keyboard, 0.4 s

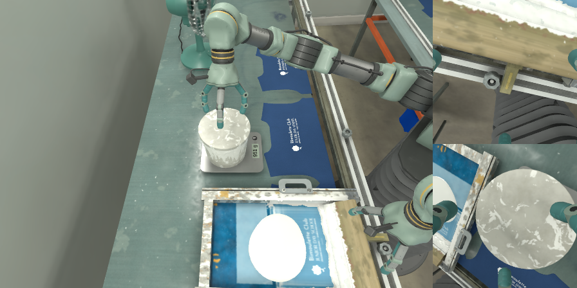R -21 552 485, -5 91 -41, 11 41 91, 111, tips 0 -65 147, 54 31 147, -54 31 147. L 372 673 162, 0 100 0, -68 0 73, 142, tips 0 82 147, 71 -41 147, -71 -41 147. Camera 775, -6 82 56, 100 7 0

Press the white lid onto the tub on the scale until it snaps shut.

R> d1 f15 i14 l2 x5 thumb 0 2 0 index -1 -1 0 middle -1 0 0
